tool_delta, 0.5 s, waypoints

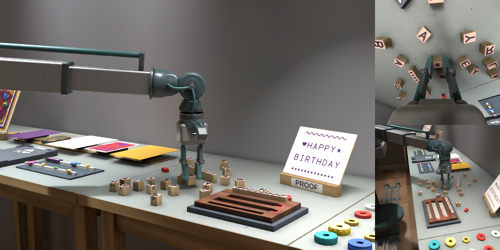R 10 342 1399, 0 100 0, -96 0 -30, 21. Base. Camera 381, 0 15 99, 100 0 0

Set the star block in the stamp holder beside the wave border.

R553487456500500480490
